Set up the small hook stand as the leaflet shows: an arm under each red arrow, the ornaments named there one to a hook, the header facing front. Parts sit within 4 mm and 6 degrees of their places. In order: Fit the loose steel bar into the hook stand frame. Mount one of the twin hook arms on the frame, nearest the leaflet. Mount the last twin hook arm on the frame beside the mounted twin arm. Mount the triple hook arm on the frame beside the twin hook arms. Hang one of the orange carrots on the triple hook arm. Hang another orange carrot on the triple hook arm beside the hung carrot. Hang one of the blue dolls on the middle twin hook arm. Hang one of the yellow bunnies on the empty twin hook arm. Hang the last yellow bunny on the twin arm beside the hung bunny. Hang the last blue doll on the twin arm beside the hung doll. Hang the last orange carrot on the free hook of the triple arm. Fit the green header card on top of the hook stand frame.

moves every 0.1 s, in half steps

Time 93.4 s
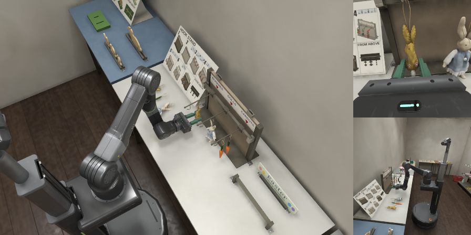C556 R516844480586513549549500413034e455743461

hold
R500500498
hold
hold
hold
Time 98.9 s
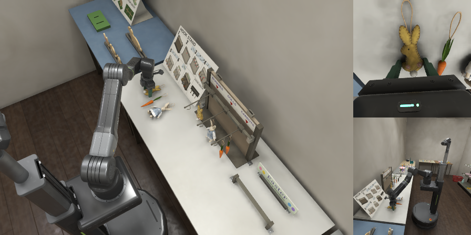C556 R438865541488599493548500412056e419750476

hold
R500498496500500500497
R498492496
R494468494500500500497
R491442489504498498497
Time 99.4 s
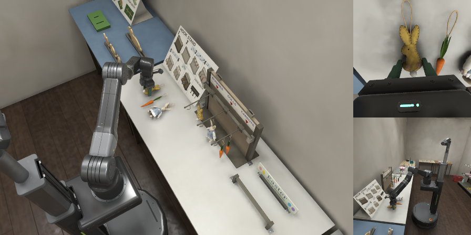C556 R437861540488599494548500412053e418747475

R504436474512494493497
R521448454521490490497
R536468443527488486497
R544484439529488484497
R546492439529488484497
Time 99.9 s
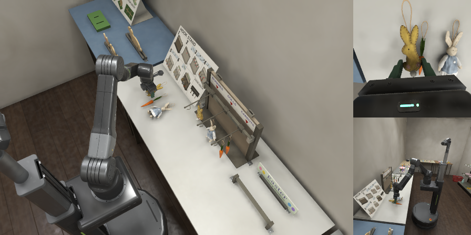C556 R445852527499599515557513419049e419725464

R546492439531488484497
R548492436533490482497
R548492436533492482497
R548490436531494482497
R544490437531494482497
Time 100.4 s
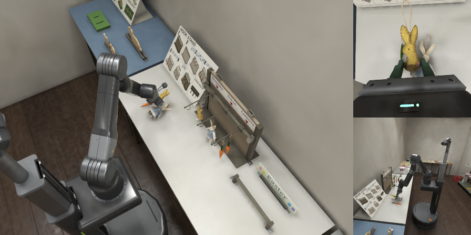C556 R458850510512589543567525430045e425714455

R544490437531494482497
R550488436531496478497
R550488438528500474497
R546490441524502470497
R544488445520506469497
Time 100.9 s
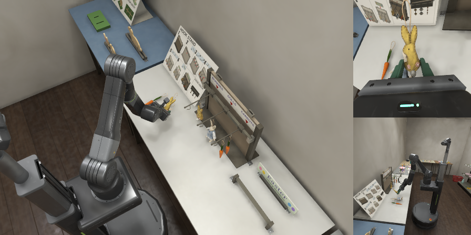C556 R470847494530571564574525438042e433714452

R542488447516508467497
R540490447514512467497
R538490449512514467497
R537490451510516467497
R535490453508518467497
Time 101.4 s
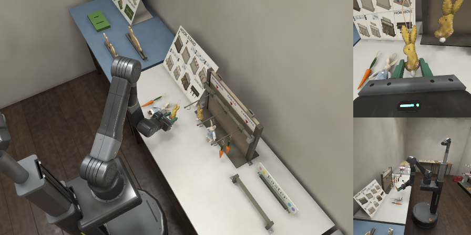C556 R481845481556551565572509431040e437722457

R533490454508520469497
R531490456510522471497
R529490456512524473497
R527490458512524475497
R524492464511522479497
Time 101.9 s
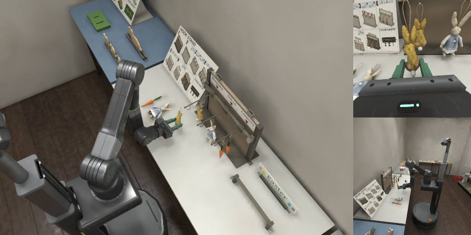C556 R489842469579528555557500418038e439735465

R518494473509518483497
R511494481507512489497
R507494487506508494497
R503496492504504496497
R502498496502502498497
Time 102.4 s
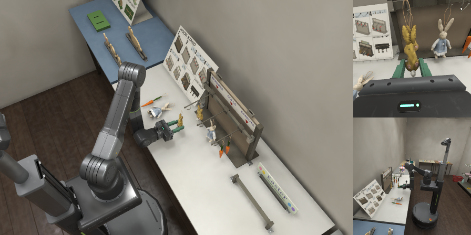C556 R491841466585519549550500413037e439741468

R500500496500500500497
R500498496500500500497
R500498496500500500497
R500498498500500500497
R500500500500500500497
R513500507502500500497
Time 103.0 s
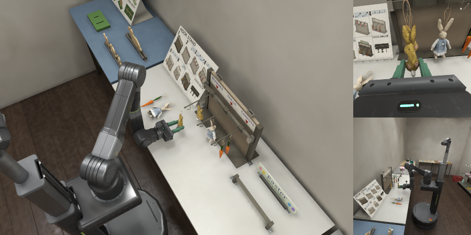C556 R491842466585519549550500413036e439741468

R525498514502500500497
R531498516500500500497
R531500516500500500497
R525506512500500500497
R519510509
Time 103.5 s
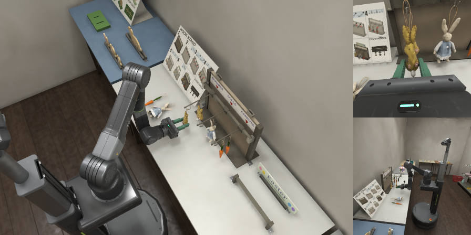C556 R499842470585519549550500413035e445740465

R510514505500500500497
R506516502500500500534
R504510500
hold
R500500498
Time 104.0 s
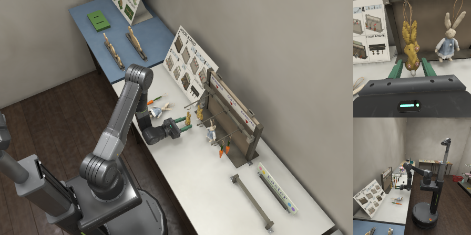C556 R501846472585519549550500413062e447743465

hold
hold
hold
hold
hold
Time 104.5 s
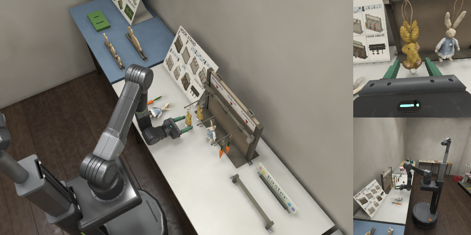C556 R501846472585519549550500413069e447744465

hold
R473498486496496502500
R450500475492492507466
R445502484487486513500
R454502497483482519500
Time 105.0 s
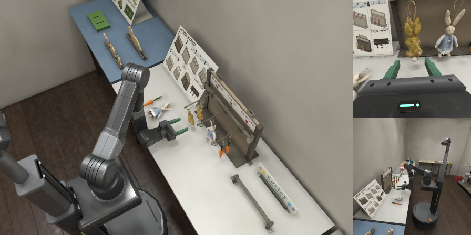C556 R493846469581527552555498416057e443741466

R462502507484480523500
R467502514486478527500
R471502522490480529500
R474502528492482531500
R474502530492484533500
